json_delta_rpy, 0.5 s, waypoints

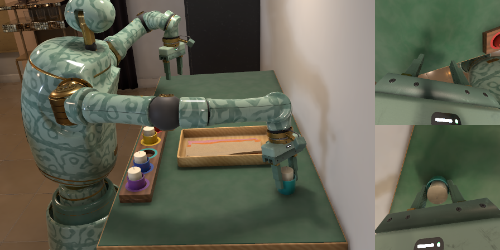R 718 -358 834, 12 -16 -98, -80 -60 0, 49. L 388 257 958, -1 -1 -100, -60 -80 1, 64. Base. Camera 507 -1266 1467, -5 90 -44, 100 2 -8

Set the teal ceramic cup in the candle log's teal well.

{"right": {"position": {"x": 0.4, "y": 0.1, "z": 4.7}, "rotation": {"roll": 0.0, "pitch": 0.4, "yaw": 0.0}, "grip": 0.39}, "left": {"position": {"x": -0.5, "y": 0.5, "z": -0.3}, "rotation": {"roll": -0.2, "pitch": -0.1, "yaw": 0.0}}, "base": {"forward": -0.1, "left": -0.2, "turn_left": 0.0}}
